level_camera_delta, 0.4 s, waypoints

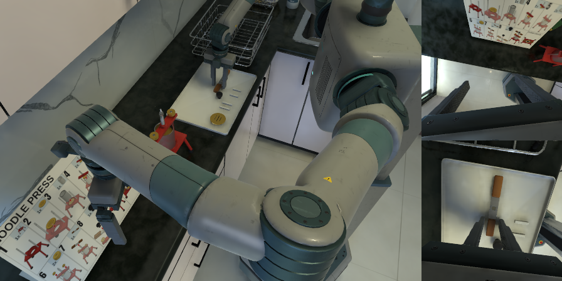R 40 1009 1167, 0 100 0, 92 0 -38, 40. L -184 661 348, 0 100 0, 6 0 100, 128. Camera 1891, 0 77 64, 100 0 0

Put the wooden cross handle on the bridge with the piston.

R515508533500500500500 L501500500500500500500
